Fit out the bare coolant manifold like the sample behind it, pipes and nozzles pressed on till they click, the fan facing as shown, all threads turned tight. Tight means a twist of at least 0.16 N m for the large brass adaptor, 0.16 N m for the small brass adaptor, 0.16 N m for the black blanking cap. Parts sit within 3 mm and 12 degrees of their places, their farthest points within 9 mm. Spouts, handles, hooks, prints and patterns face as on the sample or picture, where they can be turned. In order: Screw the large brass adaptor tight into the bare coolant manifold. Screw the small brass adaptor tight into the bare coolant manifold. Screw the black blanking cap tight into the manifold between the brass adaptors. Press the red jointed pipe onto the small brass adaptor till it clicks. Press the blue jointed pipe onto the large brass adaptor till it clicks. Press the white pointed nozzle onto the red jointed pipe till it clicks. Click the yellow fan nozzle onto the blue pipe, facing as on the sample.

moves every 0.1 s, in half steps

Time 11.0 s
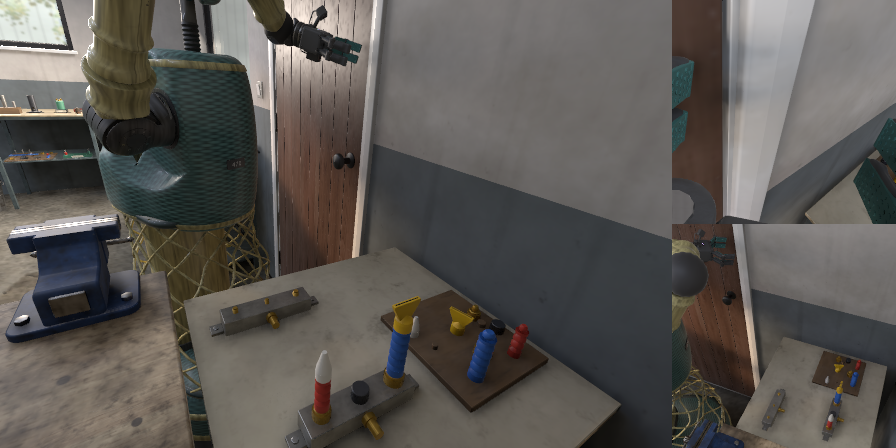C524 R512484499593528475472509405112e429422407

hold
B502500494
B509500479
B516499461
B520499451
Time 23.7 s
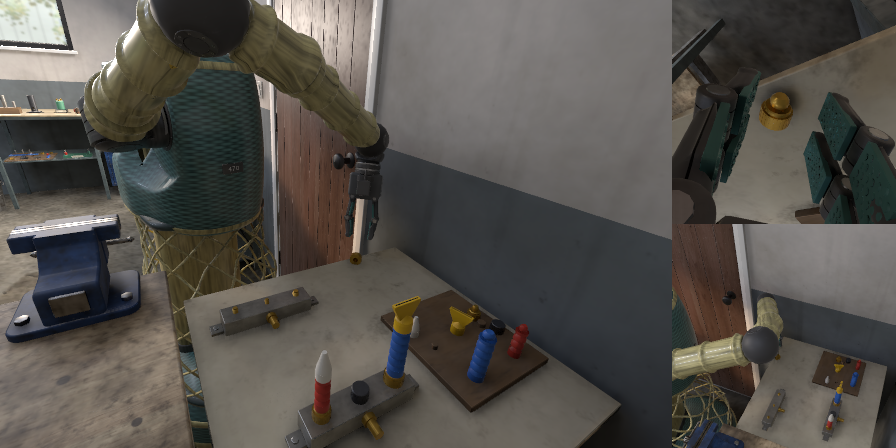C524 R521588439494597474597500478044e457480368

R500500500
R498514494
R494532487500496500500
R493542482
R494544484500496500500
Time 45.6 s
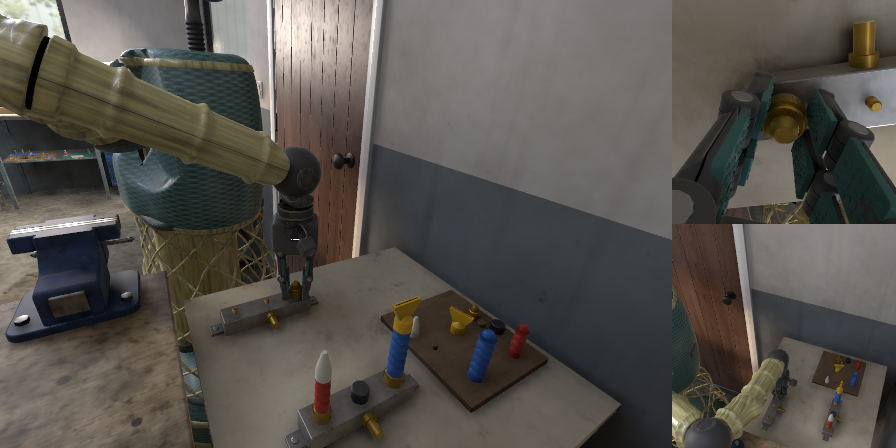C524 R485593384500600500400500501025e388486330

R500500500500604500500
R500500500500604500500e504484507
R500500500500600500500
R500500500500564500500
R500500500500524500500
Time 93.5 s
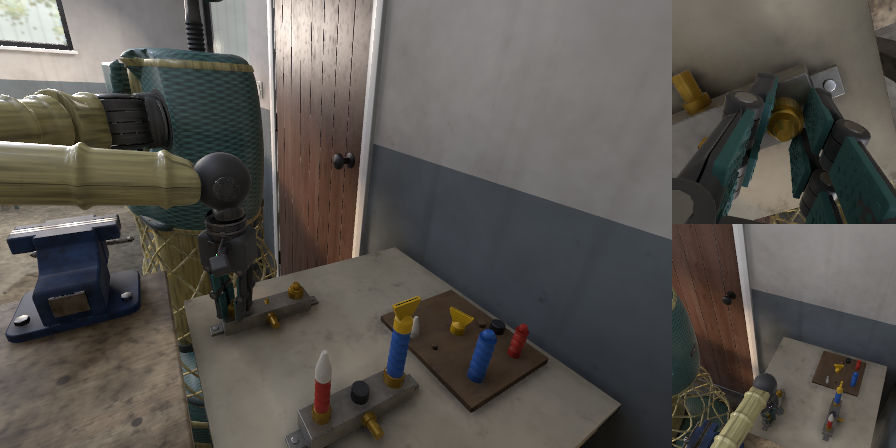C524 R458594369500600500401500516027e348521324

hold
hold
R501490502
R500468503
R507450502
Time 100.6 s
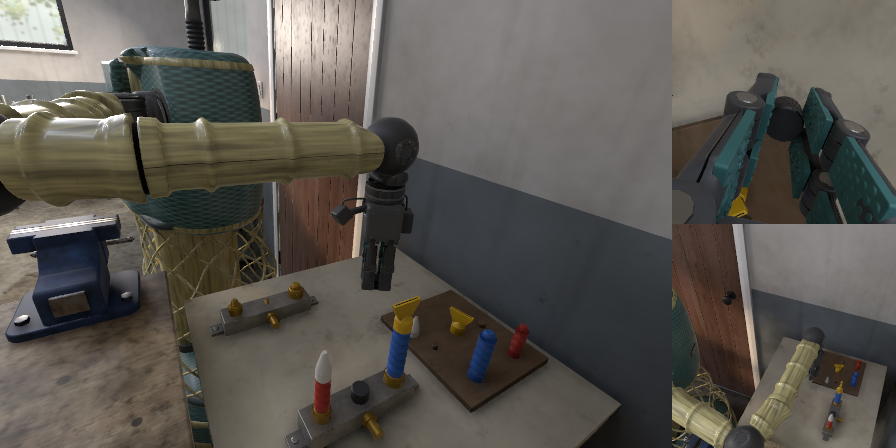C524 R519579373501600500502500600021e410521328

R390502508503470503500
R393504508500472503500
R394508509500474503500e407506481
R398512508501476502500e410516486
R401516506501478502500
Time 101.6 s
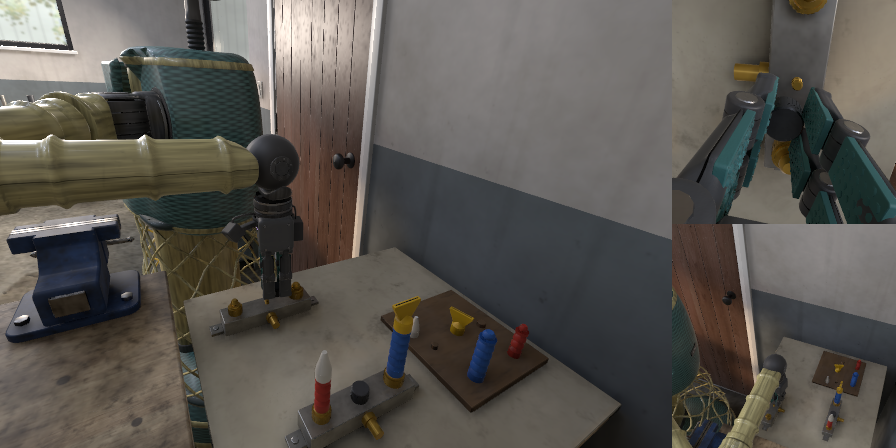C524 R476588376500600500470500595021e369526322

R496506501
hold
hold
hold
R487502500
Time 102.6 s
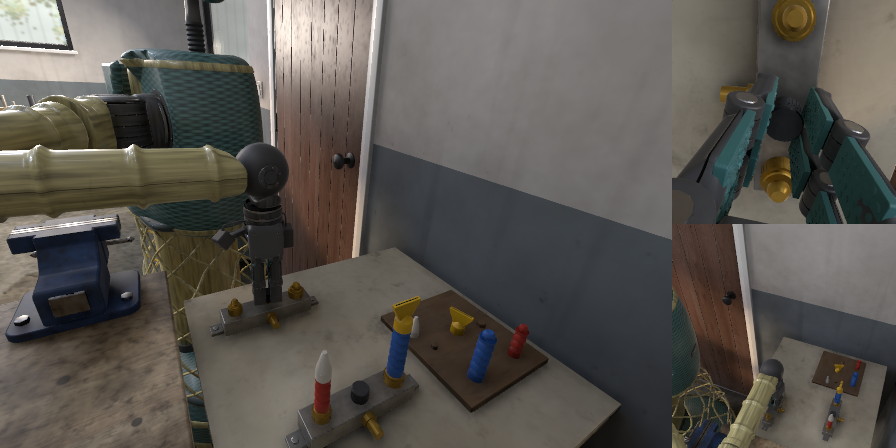C524 R472591376500600500470500595021e364528322

R500506503
hold
R500502500
hold
hold
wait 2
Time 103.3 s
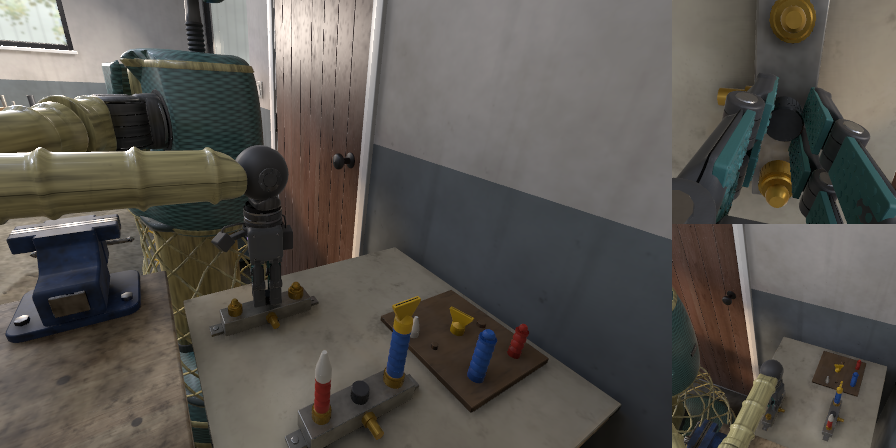C524 R472592376500600500470500595021e364528322

R501506502
R501510502500506500500
R500508500500542500500
R501508502500580500500e502506499
R501508502500596500500e500510500
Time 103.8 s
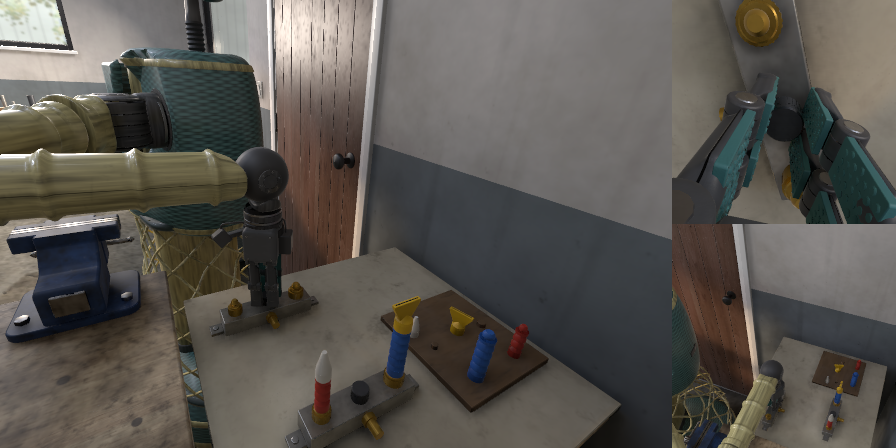C524 R472593376500600500510500600021e364529322

R501508502500600500500e499508498
R501508502500602500500e500506500
R501508502500602500500e500508500
R501508502500602500500e499506498
R501508502500600500500e500506500
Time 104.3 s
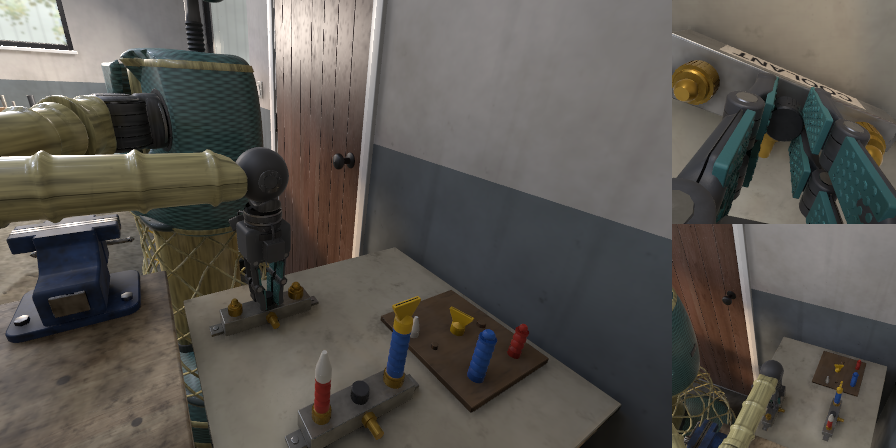C524 R472593376500600500587500550021e365530322

R501508502500602500500e500508500
R501508502499602498500e500506500
R501508502499600498500e500506500
R501508502500600500500e500510500
R501508502500602500500e503508500
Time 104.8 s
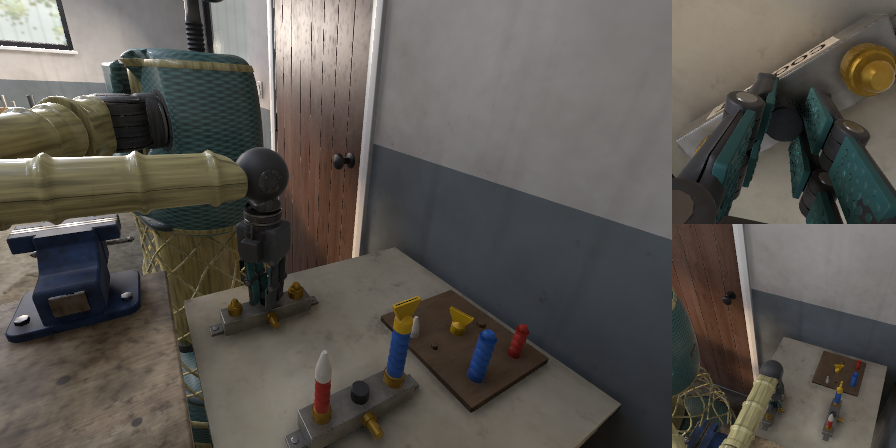C524 R472593376500600500595500468021e365531322

R501508502500602500500e500508500
R501508502502600499500e494508499
R501508502500602497500e498506501
R501508502500602500500e500510500
R501508502500602500500e500508500
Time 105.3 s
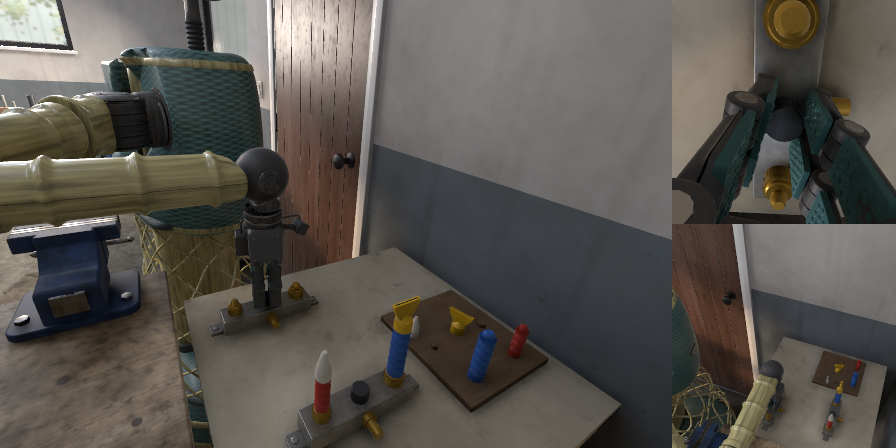C524 R472593376500600500519500402021e364532322

R501508502499602498500e500504500
R501508502500600500500e503506500
R501508502500602500500e500510500
R501508502499602498500e500506500
R501508502500600500500e500506500
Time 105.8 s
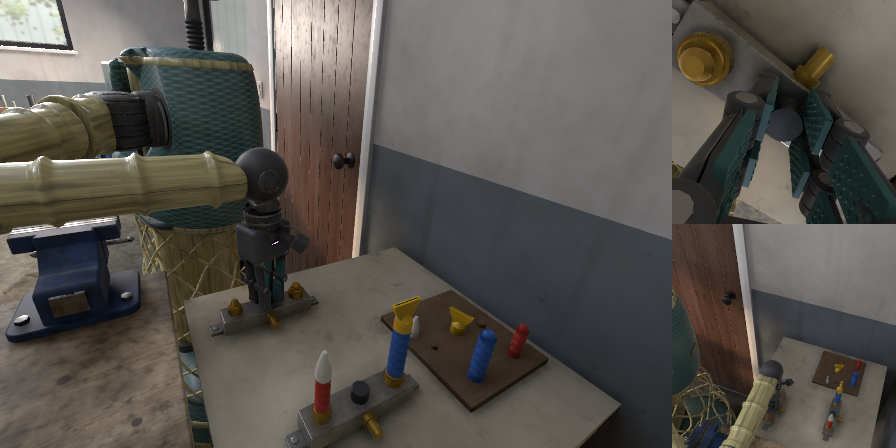C524 R472593376500600500439500421021e364532322

R501508502500602500500e500510500
R501508502500602500500e500508500
R501508502500602500500e503506500
R501508502500602500500e500508500
R501508502500602500500e500508500
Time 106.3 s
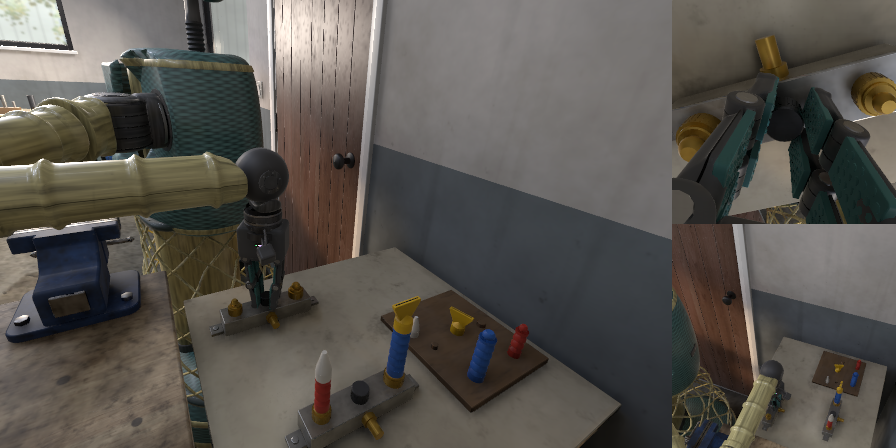C524 R472593376500600500401500514021e364534322

R501508502499602498500e500502500
R501508502499602498500e497510500
R501508502500590500500
R501508502500552500500
hold
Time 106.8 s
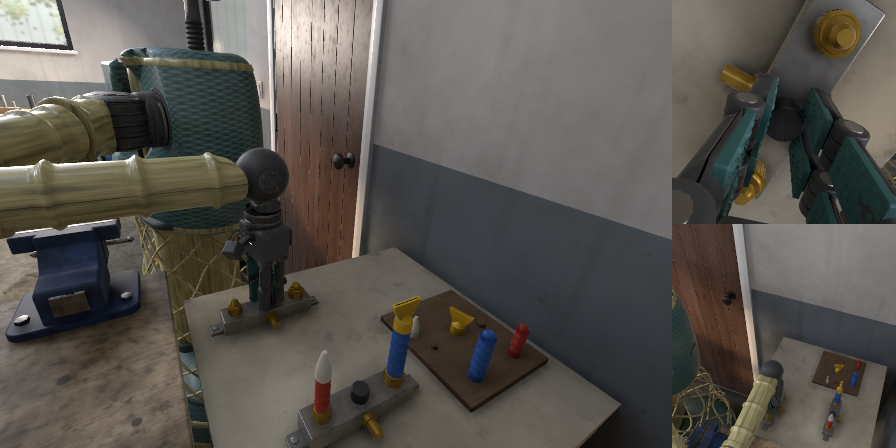C524 R472593376500600500433500574021e365534322

hold
R501504502500500500514
R501502502500494500500
R500500500500458500500
R500498500500418500500e500498500
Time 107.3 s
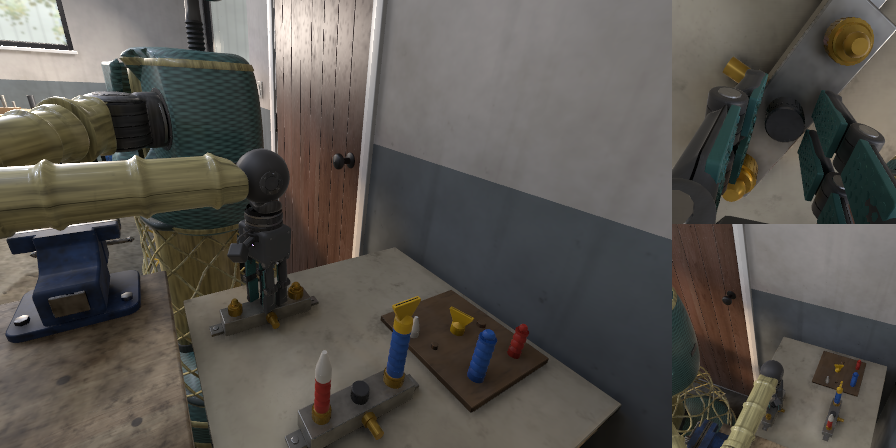C524 R472593376500600500418500558035e365534322

R500498500500400500500
R500500500500398500500e497498500
R501498502500396500500
R500500503500396500500e500498500
R500500500500396500500
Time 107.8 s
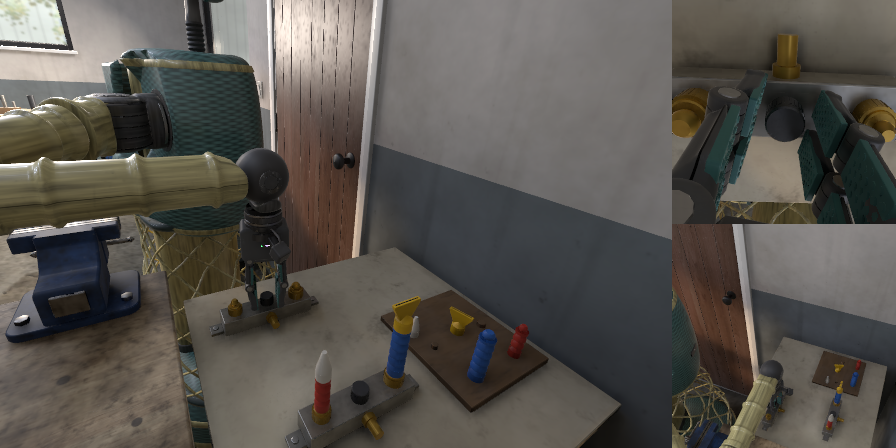C524 R472594376500600500407500464035e365533322

R500500500500398500500e497500500
R501498502500398500500
R501500502500396500500e497500500
R501500502500396500500
R500502500500396500500e500496500
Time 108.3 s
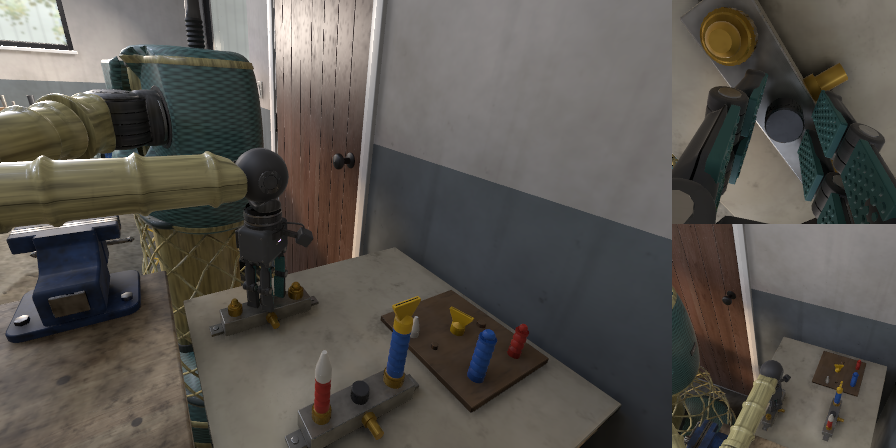C524 R472593376500600500477500403035e364532322

R500500500500398500500
R500498500498396501500
R500496500498396501500
R500500503501398502500
R501500502501398502500
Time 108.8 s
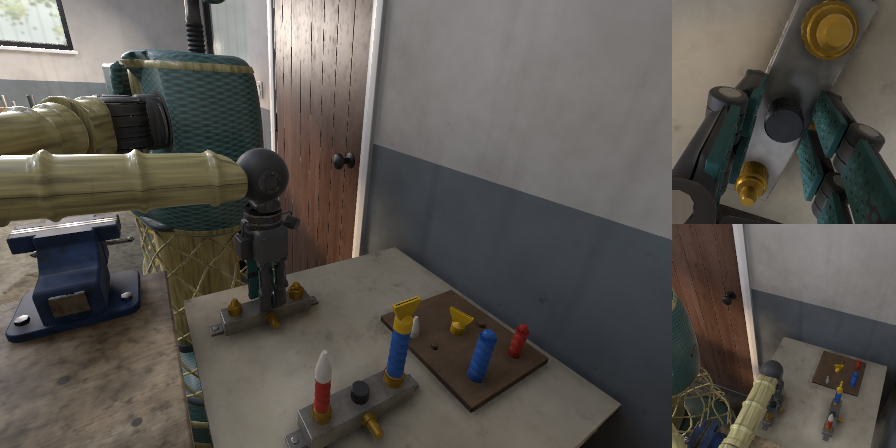C524 R472593376500600500569500427035e364529322

R500500500500396500500
R500500500500398500500
R500500500500398500500
R501500502500396500500
R501500502500396500500
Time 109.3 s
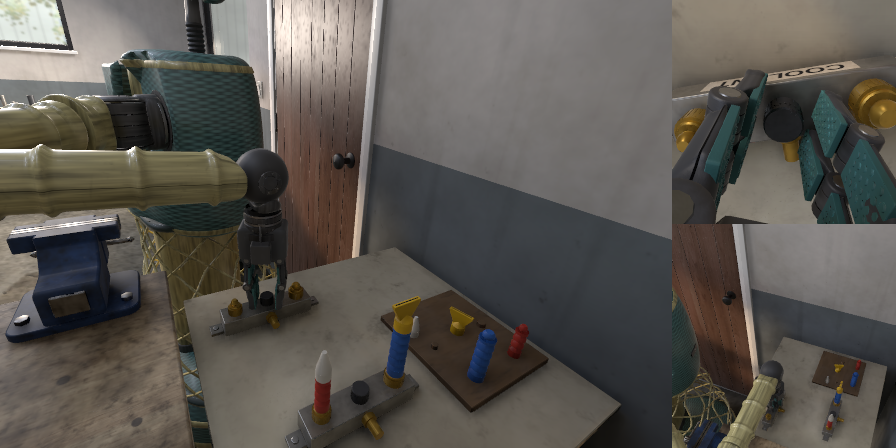C524 R472593376500600500599500517035e365526322

R500498500500396500500e499536498
R500500500500404500500
R500502500500442500500
hold
R500500503498496501500
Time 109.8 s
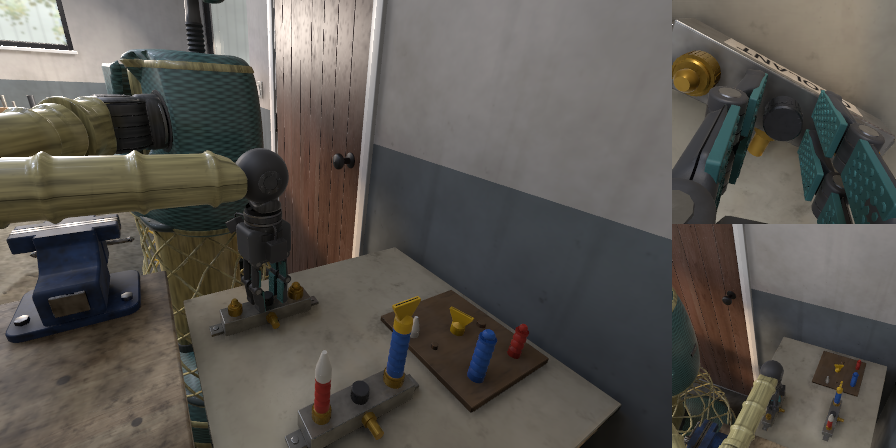C524 R472593376500600500575500566035e364530322

hold
R500500500
R500498500500502500465
hold
hold
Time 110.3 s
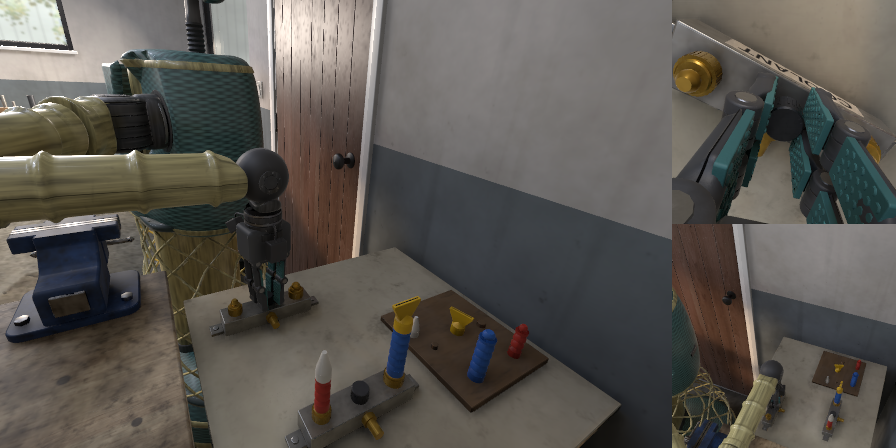C524 R472593376500600500575500566022e365529322

hold
R501500502500506500500
R501500502500540500500
R501500502500578500500
R501500502500596500500
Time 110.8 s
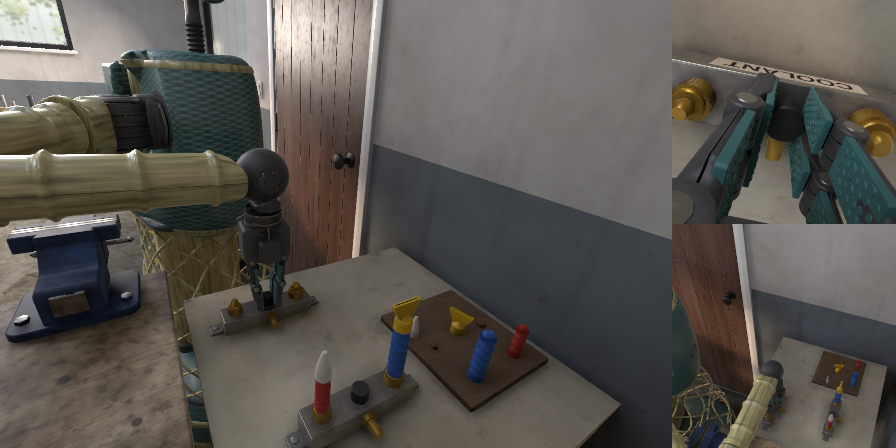C524 R472593376500600500595500532021e365529322

R501500502502600499500
R501500502500598497500
R501500502499598498500
R501500502500598500500
R501500502500598500500
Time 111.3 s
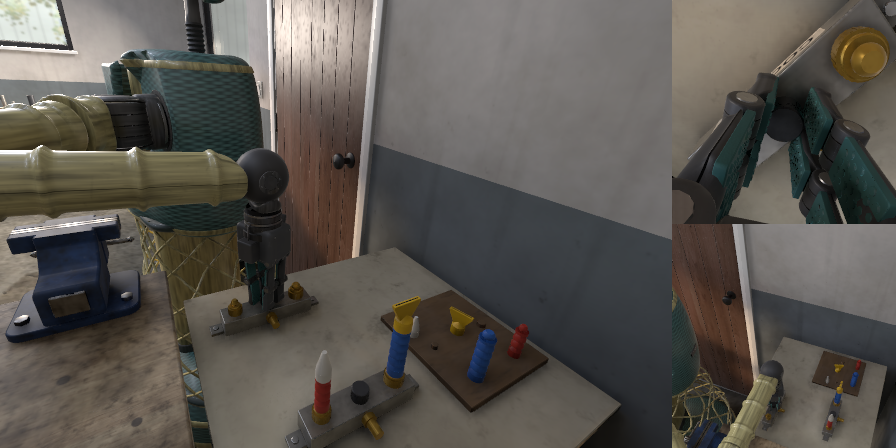C524 R472593376500600500582501442021e365526322

R501500502499598498500
R501500502499598498500
R501500502500598500500
R501500502499598498500
R501500502499600498500
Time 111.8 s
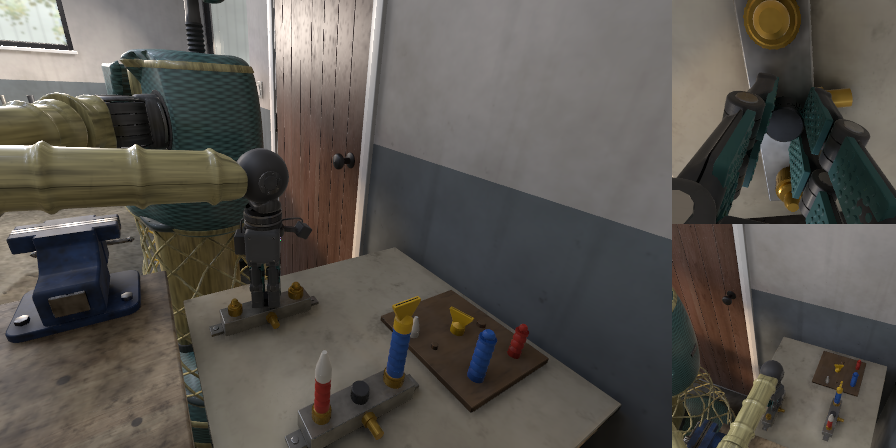C524 R471593376500600500512500401021e365524322

R501500502500600500500
R501500502499598498500
R501500502499598498500
R501500502500600500500
R501500502500600500500
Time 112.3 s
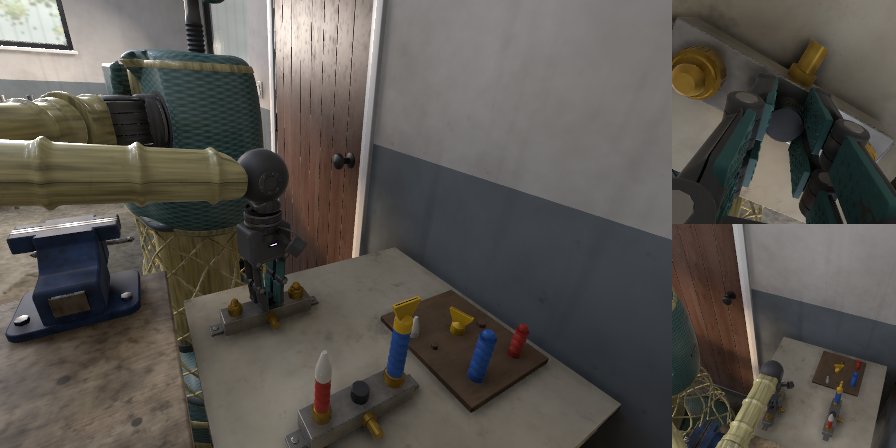C524 R472594376500600500420500439021e365522322

R501500502499598498500
R501500502500598500500
R501500502500598500500
R501500502499600498500
R501500502500600500500
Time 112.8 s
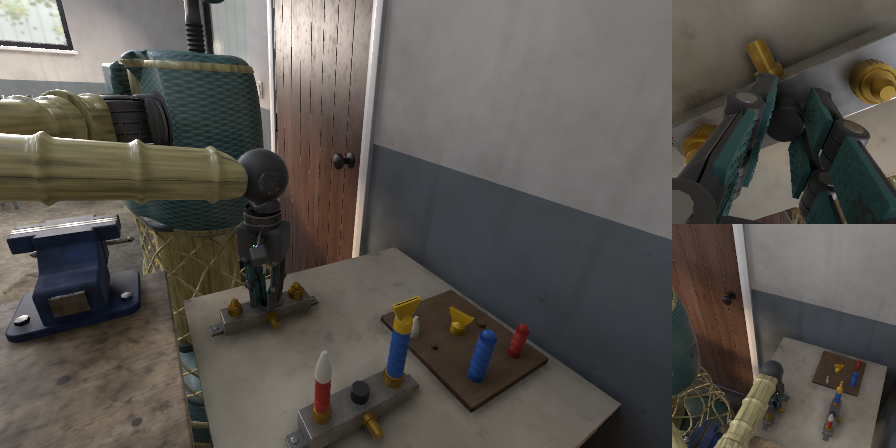C524 R472594376500600500402500519021e365519322

R501500502500598500500
R501500502499594498500
R501500502500564500500
R501500502500526500500
hold
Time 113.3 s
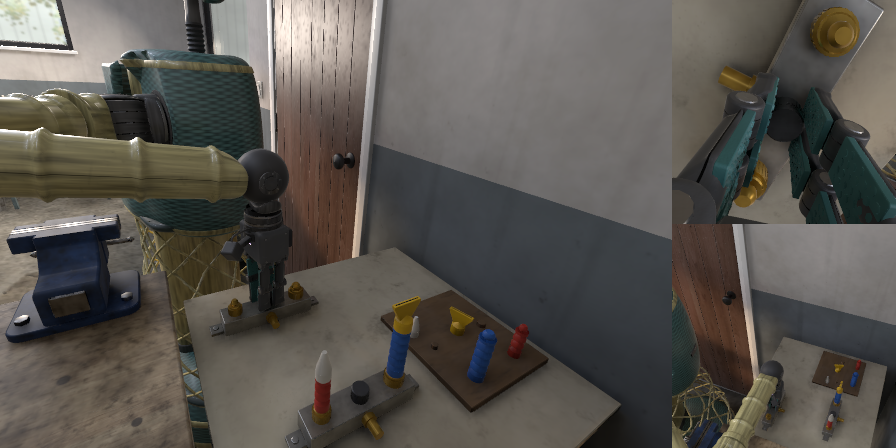C524 R472594376500600500435499576021e366517322

hold
R501500502499500498514
hold
R500500500500498500500
hold
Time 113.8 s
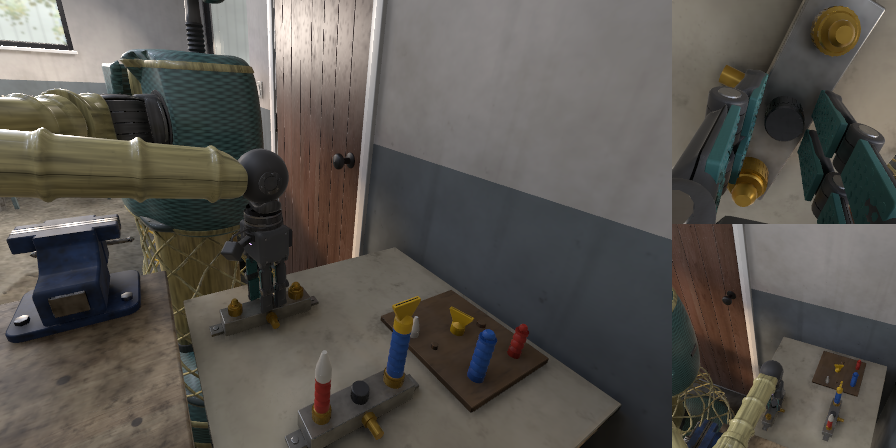C524 R472594376500600500435500576035e366517322

R500500500500484500500
R500500500500444500500
R501500502500410500500e500502500
R501498502500398500500
R500500500498398501500e499500498
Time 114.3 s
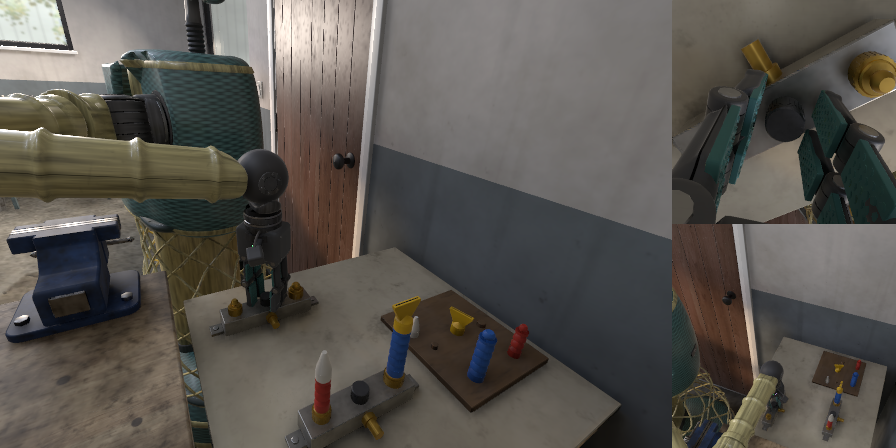C524 R472594376500600500402500518035e366517322

R500500500498398501500
R501500502500398500500e500502500
R501498502500396500500
R498500501500396500500e497504500
R500500500500396500500
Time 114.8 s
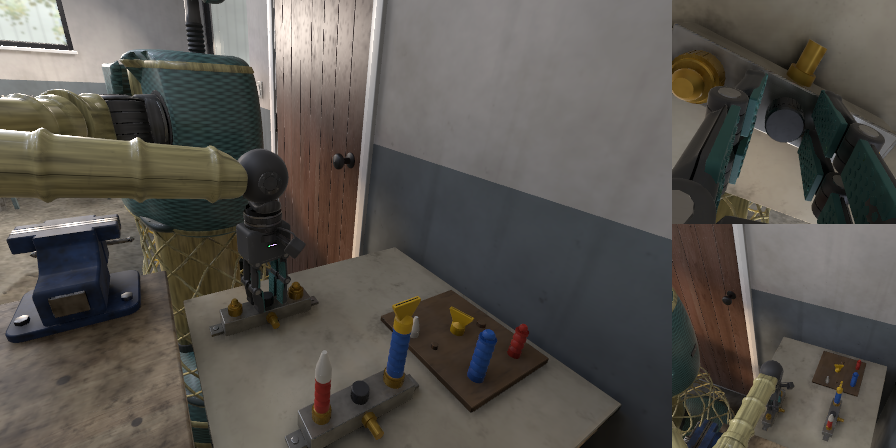C524 R472594376500600500430500428035e366517322

R500500500500398500500e497504500
R500498500500398500500
R500500500500398500500e500506500
R501500502498398501500
R501500502498396501500
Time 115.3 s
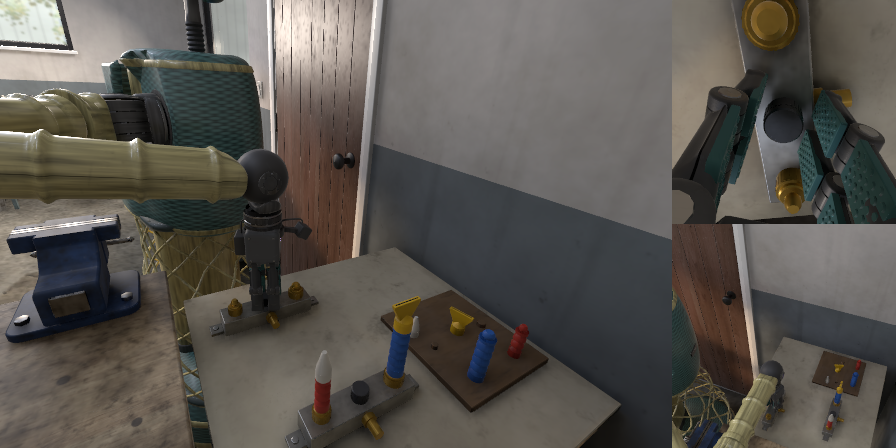C524 R472594376500600500521500402035e366518322

R501500502500398500500e497502500
R498500501501398502500
R498500501501396502500e500502500
R501498502500398500500
R501500502500398500500e503504500
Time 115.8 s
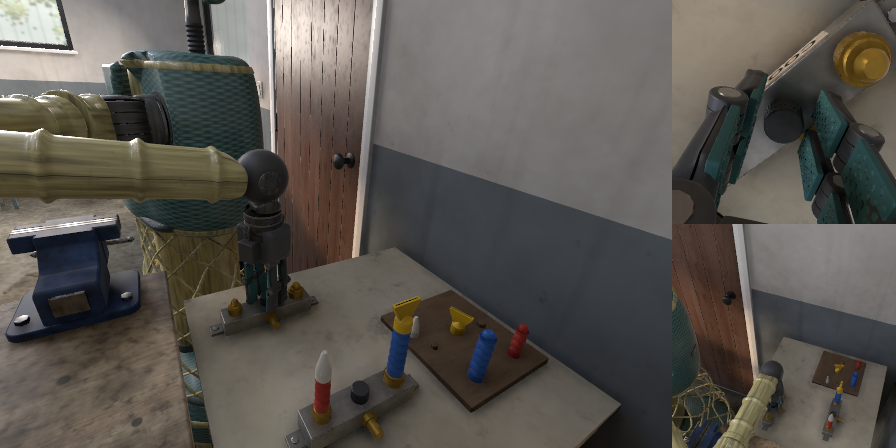C524 R472594376500600500593500463035e365518322

R500500500500396500500
R500500500500396500500e500504500
R500498500500396500500
R500500500500396500500e497502500
R500500500500414500500
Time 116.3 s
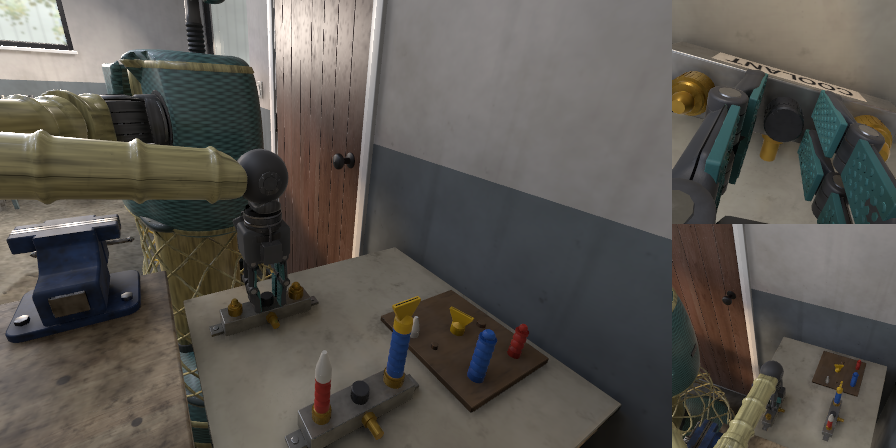C524 R472594376500600501583500555035e365518322

R501500502500454500500
hold
hold
hold
R500500500500500500465
hold
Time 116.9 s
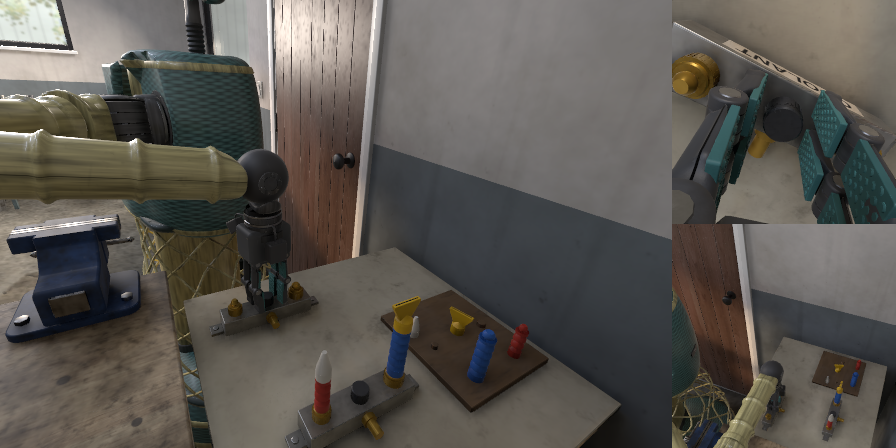C524 R472594376500600501576500565034e365518322

R500498500
hold
hold
hold
R500498500500516500500
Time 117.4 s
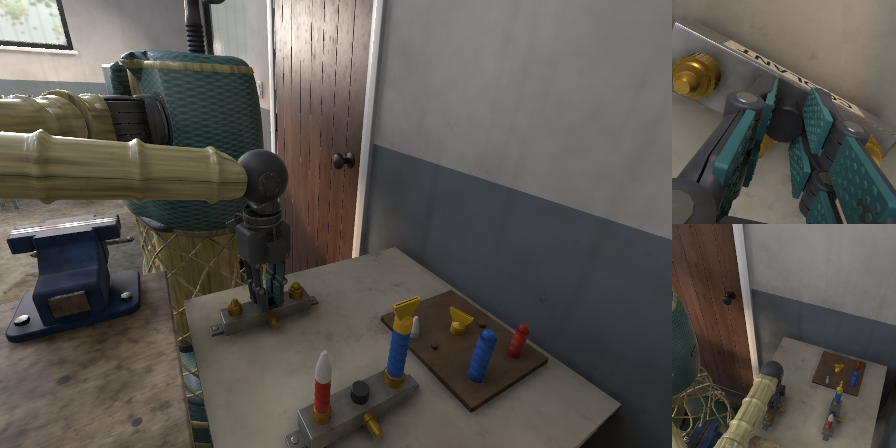C524 R472594376500600501576500565021e365518322

R500498500500556500500e500502500
R500498500498590501500
R500498500500602500500e500502500
R500498500500602500500
R500498500500604500500
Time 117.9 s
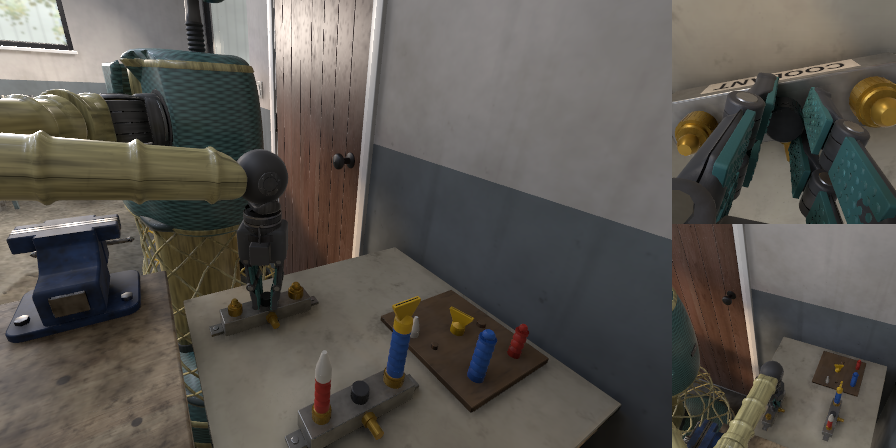C524 R472594376500600501600500494021e365518322

R500498500500604500500e497500500
R501498502500604500500
R501498502500604500500e503502500
R501498502500602500500
R500498500500604500500
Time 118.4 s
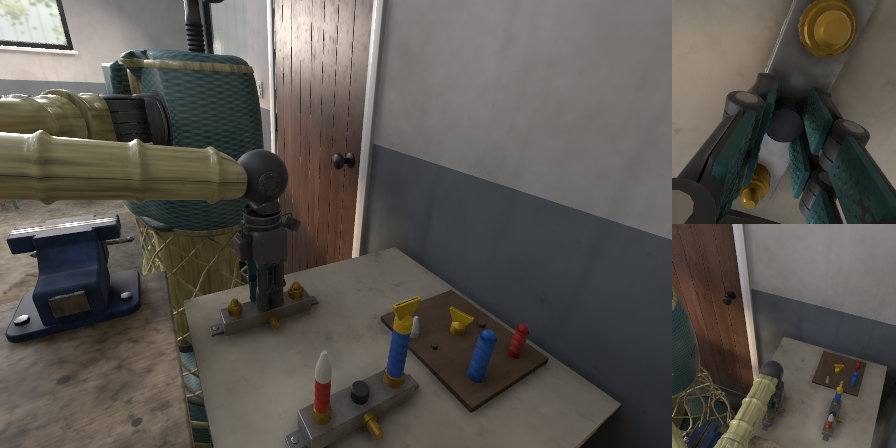C524 R471594376500600500551500414021e365518322

R500498500500604500500e497500500
R500498500500604500500
R500498500500604500500
R500498500500604500500e500500500
R500500500500604500500
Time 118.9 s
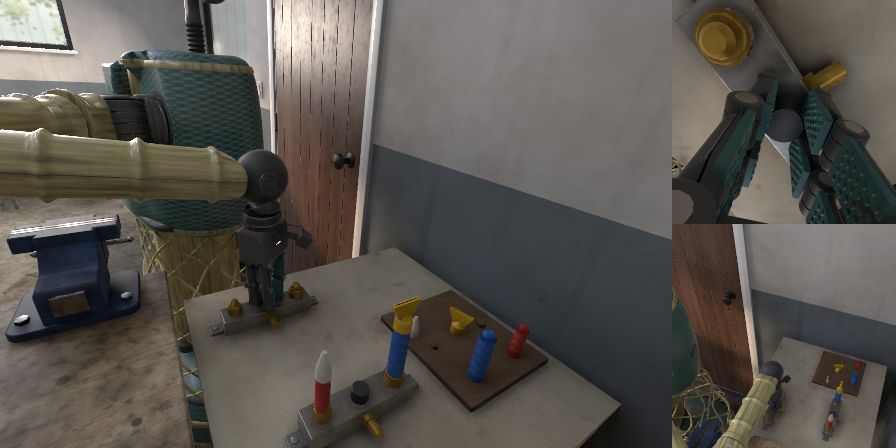C524 R471594376500600500456500410021e365518322

R500500500500602500500e500502500
R500500500500602500500
R500500500500604500500e500502500
R500500500500604500500
R500500500499602498500
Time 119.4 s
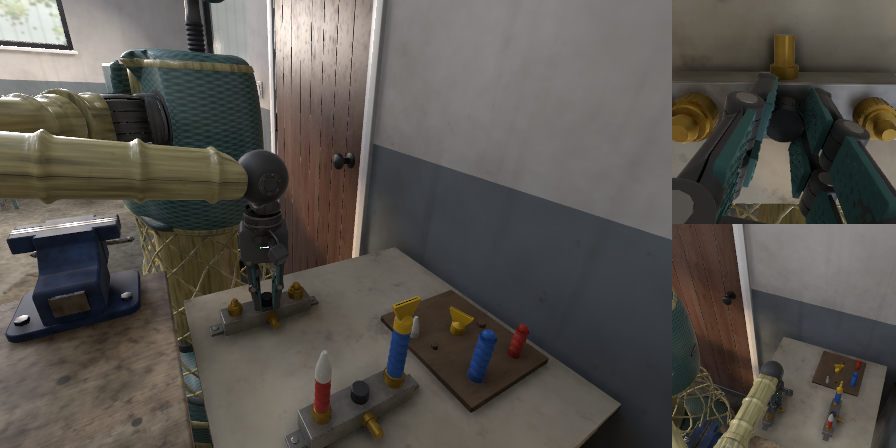C524 R472594376500600500403500477021e366518322

R500500500499604498500e501500502
R500500500500604500500
R500500500500604500500e500502500
R500500500499588498500
R500500500500546500500
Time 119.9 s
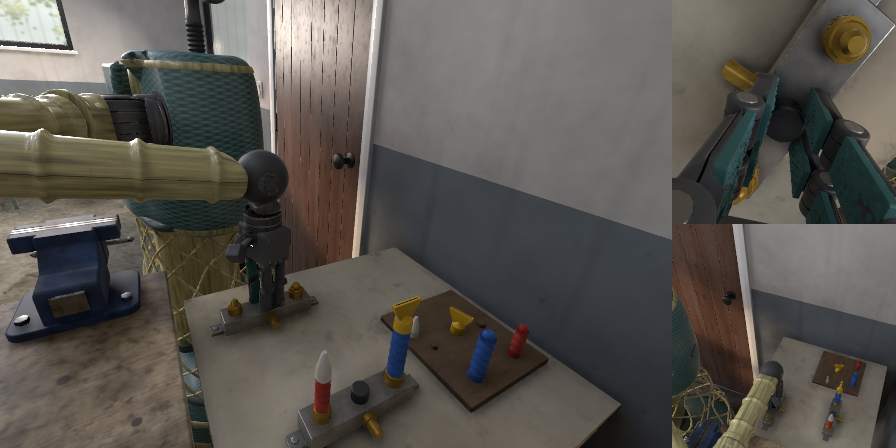C524 R472594376500600500431500572021e365518322

hold
hold
R500500500500500500514
hold
hold
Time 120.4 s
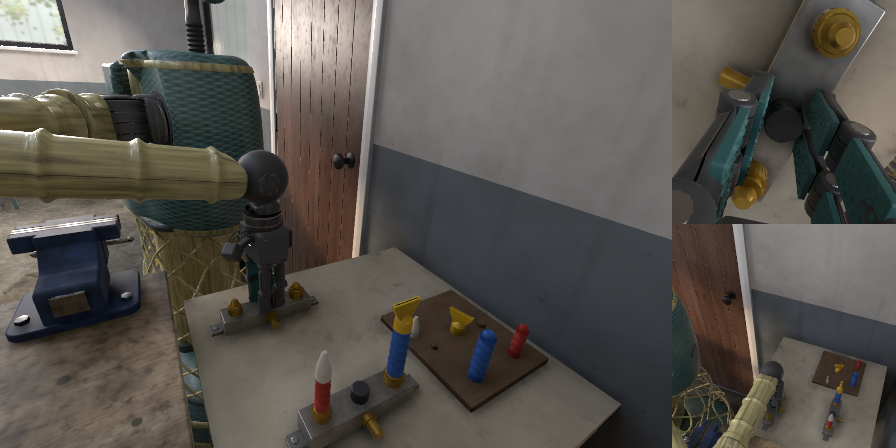C524 R472594376500600500435500576035e365517322

hold
R501498502500498500500
R501498502500464500500
R500500500500424500500e500504500
R500500500500402500500
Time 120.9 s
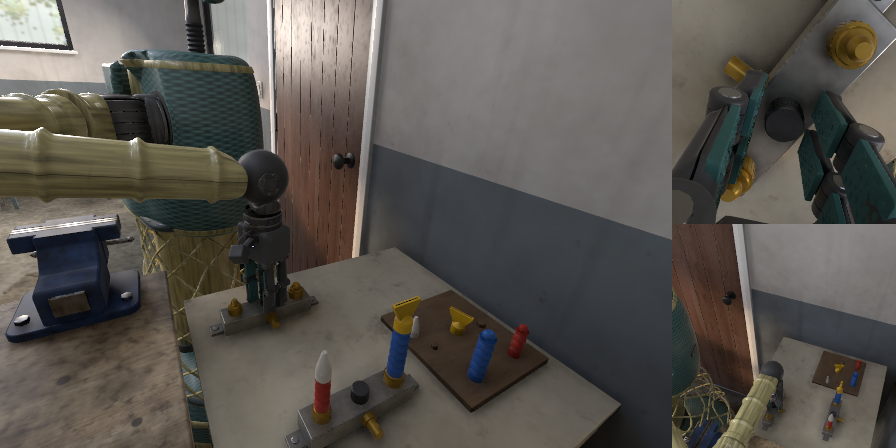C524 R472594376500600501416500554035e365517322

R500500500500398500500e500502500
R501498502500396500500
R501500502500398500500e503502500
R500500500499398498500
R498500501500396500500e497502500
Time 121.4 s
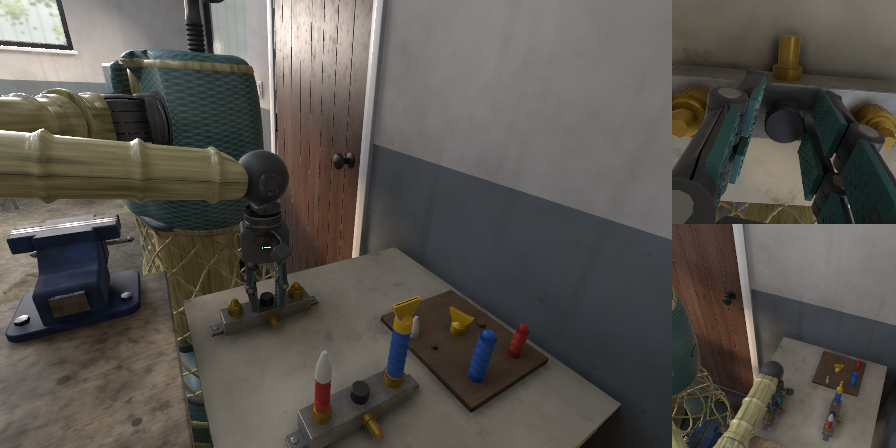C524 R472594376500600500405500470035e365517322

R498498501500396500500
R501500502500396500500e500502500
R501500502500398500500
R500500500500398500500e500504500
R500498500500398500500
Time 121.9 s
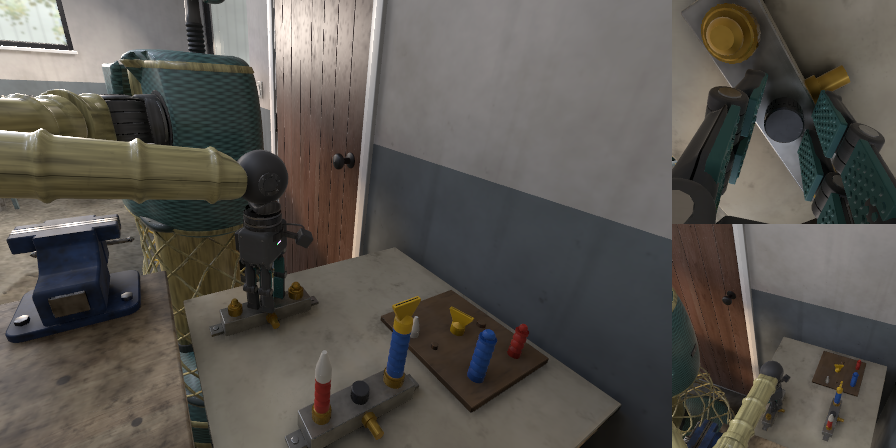C524 R472594376500600500482500402035e365518322

R500500500500396500500e500504500
R501500502498396501500
R501500502498398501500e502502499
R501498502500398500500
R500500500500396500500
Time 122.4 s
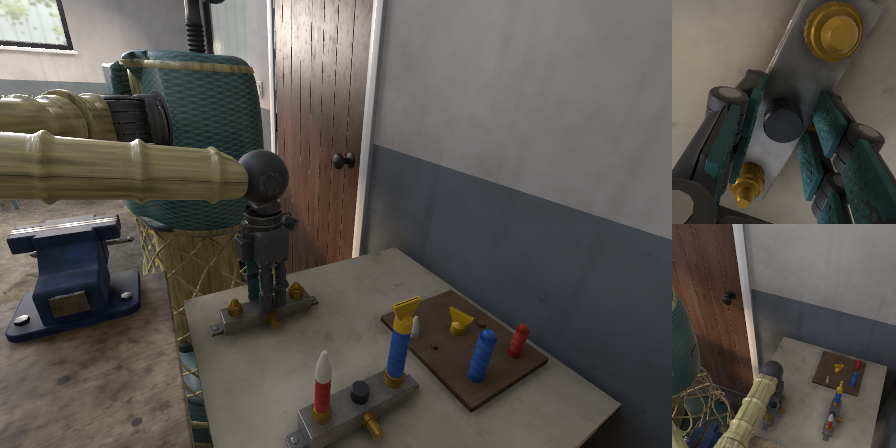C524 R472594376500600500571500430035e366518322

R500500500500396500500e497500500
R500500503500398500500
R500500500500398500500e497506500
R500498500500396500500
R500500500498396501500e499502498
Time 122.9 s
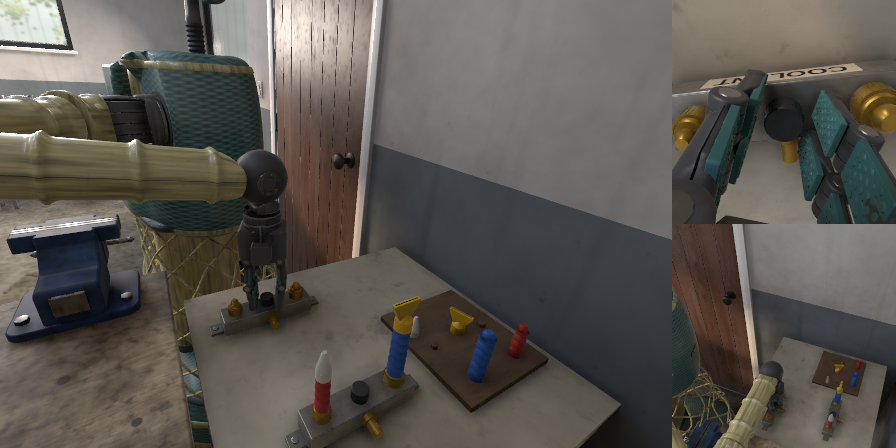C524 R471594376500600500598499521035e365518322

R501500502498400501500
R501500502501432502500
R500498500500474500500
hold
hold
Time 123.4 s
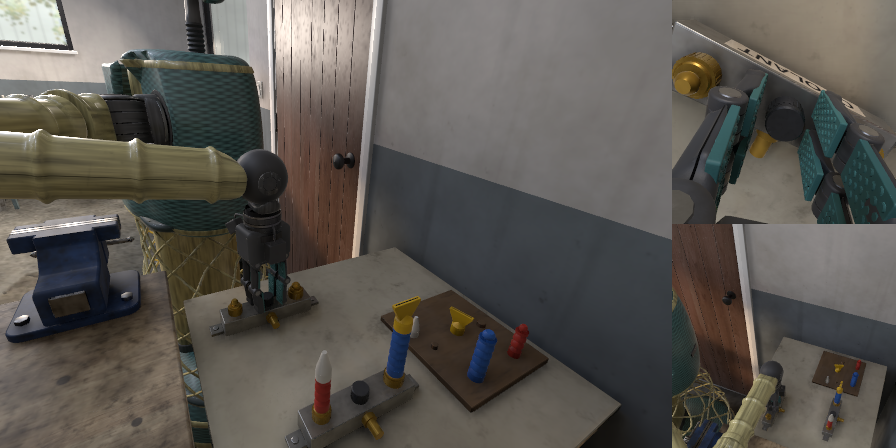C524 R471594376500600500576500565035e365518322

R501500502500500500465
hold
R500500503
hold
R501500502500504500500
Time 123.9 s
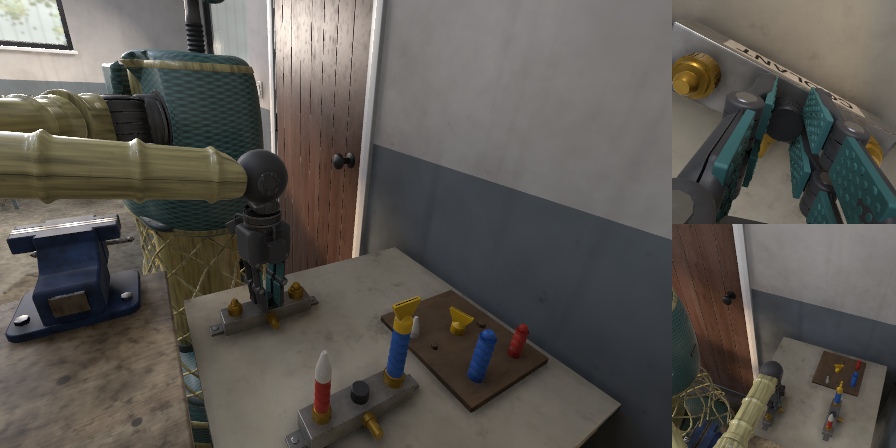C524 R472594376500600500576500565021e365518322

R501500502500534500500e499506498
R501500502500572500500
R501500502500594500500
R501500502500600500500e503502500
R501500502500600500500
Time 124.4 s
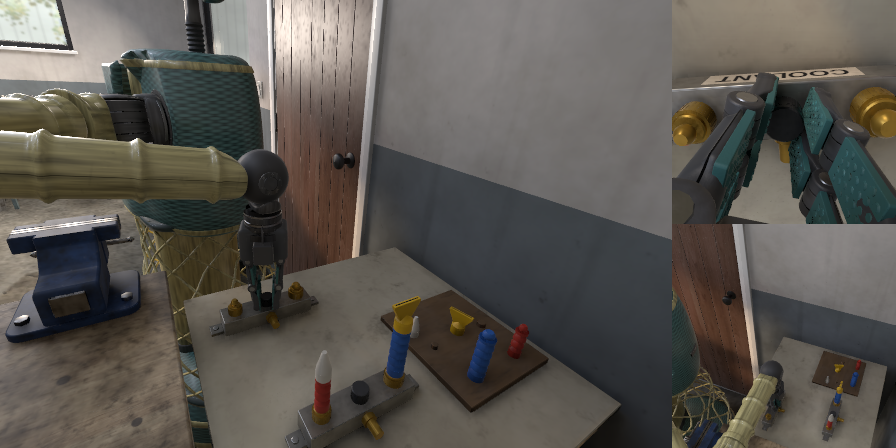C524 R472594376500600500600500506021e366518322

R501500502502598499500
R501500502502598499500e497502500
R501500502500598500500
R501500502500598500500e503502500
R501500502499598498500
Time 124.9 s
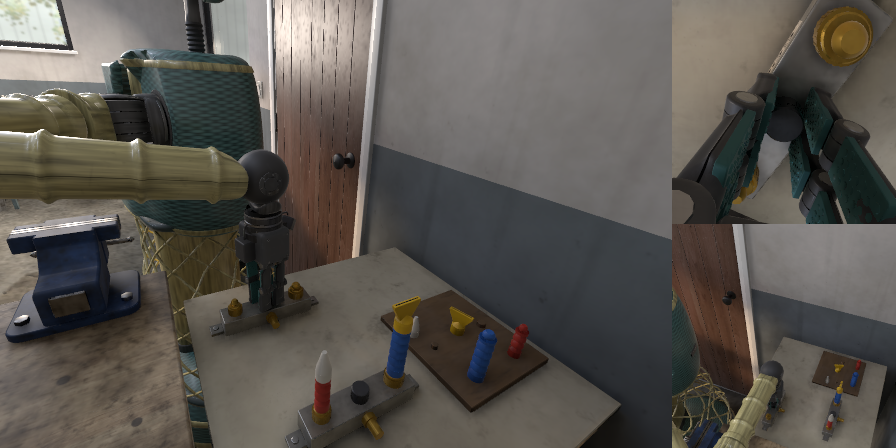C524 R471594376499600500571500430021e366518322

R501500502499600498500
R501500502500598500500e496502498
R501500502499598498500
R501500502499600498500e496506498
R501500502500598500500
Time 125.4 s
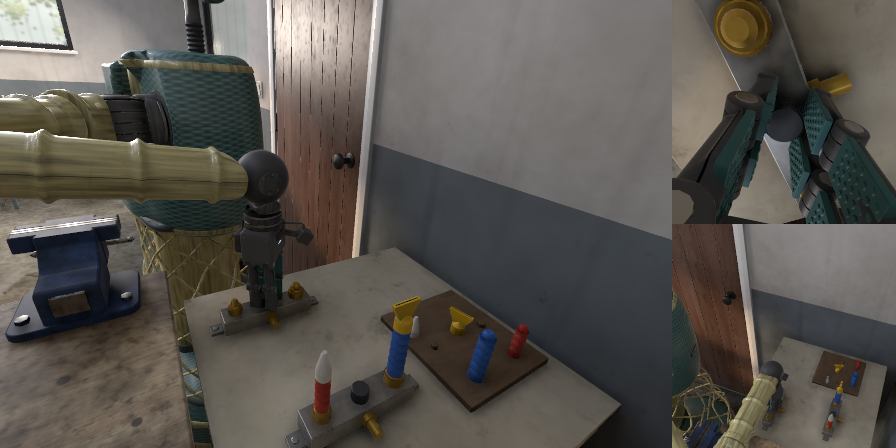C524 R471594376500600500476500403021e366518322

R501500502499598498500
R501500502499598498500e500502500
R501500502500600500500
R501500502500600500500
R501500502499600498500e500500500
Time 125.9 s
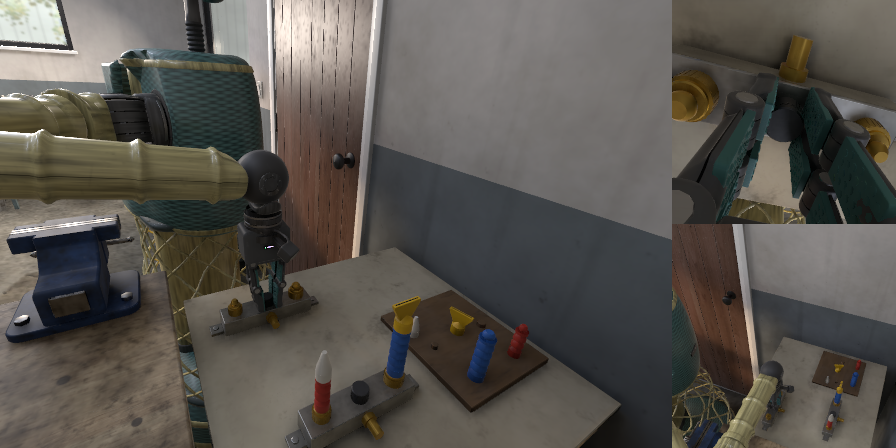C524 R472594376500600500412500453021e366518322

R501500502499596498500
R501500502500566500500
R501500502500530500500
hold
hold
